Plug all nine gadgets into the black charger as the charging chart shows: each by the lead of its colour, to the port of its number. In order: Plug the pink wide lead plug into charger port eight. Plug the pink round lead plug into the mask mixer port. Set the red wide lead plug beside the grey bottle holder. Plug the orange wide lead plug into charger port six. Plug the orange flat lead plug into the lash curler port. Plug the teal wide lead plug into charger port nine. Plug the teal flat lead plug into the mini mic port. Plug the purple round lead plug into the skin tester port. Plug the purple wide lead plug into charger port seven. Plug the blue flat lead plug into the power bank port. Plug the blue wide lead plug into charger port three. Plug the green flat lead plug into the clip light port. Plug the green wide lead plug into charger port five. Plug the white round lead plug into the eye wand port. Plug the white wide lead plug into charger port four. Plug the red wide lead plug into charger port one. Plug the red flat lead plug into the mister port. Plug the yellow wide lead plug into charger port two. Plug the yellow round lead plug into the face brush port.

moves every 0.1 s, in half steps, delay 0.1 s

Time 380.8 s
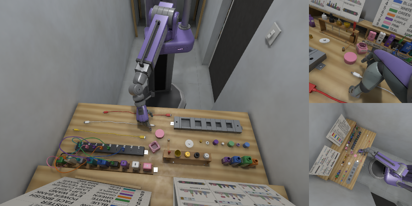C557 R487714355540592496491500400049t515501622i515595621m506536587r492532578l482533570e475660407

R498518499t500510487i500490487
R497512501499500496500t501509489i502491486
R499506502t501509493i501490491
Rt502510495i502490496
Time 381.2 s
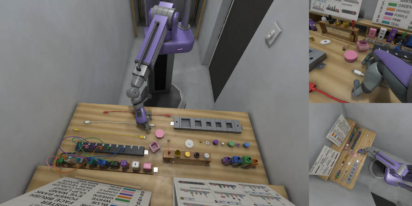C557 R487718355548588495491500400030t515513610i515582612m506536587r492532578l482533570e471666407

Rt501510497i501490499
Rt501504499i501495500
Rt501504500i501495500
Rt500502500
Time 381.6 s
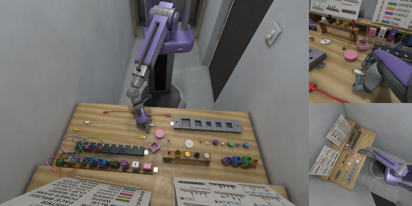C557 R487718355549587495491500400013t517525604i517571605m506536587r492532578l482533570e471666407

hold
Rt500502500
R498502499t500500499i500497498m500500499r500499499
R499510496500504500500t500500499i500499500m500501500
